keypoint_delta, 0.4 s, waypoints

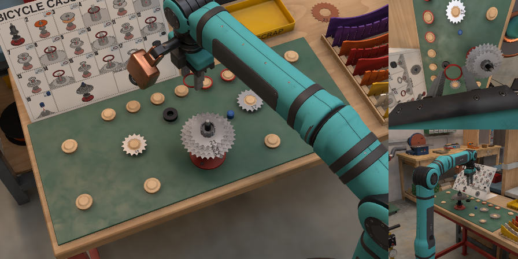R -27 961 764, 0 100 1, 60 1 -80, 41. Camera 1143, -2 84 54, 100 2 0

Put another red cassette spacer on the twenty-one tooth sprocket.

R530500411506500490494500506
